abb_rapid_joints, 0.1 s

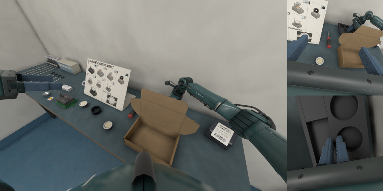R joints 60 26 -61 59 -108 72 -37, 610 -168 864, 16 30 -94, 88 -47 0, 8. L joints 0 58 38 128 -78 76 -3, 394 303 1187, 63 -63 -44, -63 -76 18, 110. Torso joints 439. Base. Head 0 41. Camera 113 0 1374, 75 0 -66, 0 -100 0
T_ROB_R: MoveAbsJ [60.2,26.3,-61.4,59.5,-107.8,71.9,-37.0], vmax, fine, tool0;
T_ROB_R: g_MoveTo 8.0;
T_ROB_L: MoveAbsJ [0.1,57.9,37.9,128.2,-78.2,76.4,-3.2], vmax, fine, tool0;
T_ROB_L: g_MoveTo 110.0;
Set_torso [438.8];
Set_base [0.0,0.0,0.0];
Set_head [0.1,41.3];

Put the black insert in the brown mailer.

T_ROB_R: MoveAbsJ [60.5,27.5,-61.4,62.4,-107.8,73.0,-35.2], vmax, fine, tool0;
T_ROB_R: g_MoveTo 6.3;
Set_head [0.0,41.2];
